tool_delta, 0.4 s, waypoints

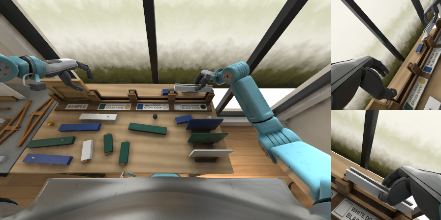R 174 436 451, -35 94 3, 0 -3 100, 14, tips 15 31 124, 24 60 125, 7 60 125. L -338 319 356, 8 98 19, -37 21 -91, 48, tips 15 -15 124, 24 -78 126, 6 -78 125. Base. Head 0 56. Camera 571, 0 83 56, 100 0 0

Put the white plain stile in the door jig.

R495500511499500500486t502520493i498490496m499490495 L500500500500500500499t500500500i500500500m500500500 B500500500
